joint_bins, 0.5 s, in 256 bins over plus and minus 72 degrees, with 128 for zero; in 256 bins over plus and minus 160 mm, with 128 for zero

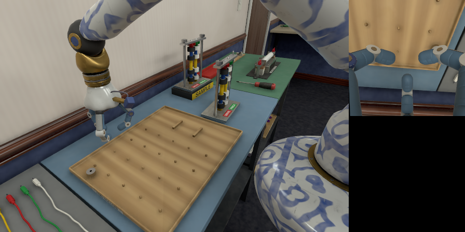R joints -24 47 -9 74 8 60 -51, 595 182 897, -1 0 -100, 42 91 0, 37, tips 0 -26 132, 23 13 133, -22 14 132. Torso joints 515. Base. Camera 184 442 1220, 50 -69 -52, -82 -57 -4

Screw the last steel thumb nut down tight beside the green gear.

128 142 137 110 121 131 104 65 128 128 128 128 128 128 128 128 128 128 128 128 128
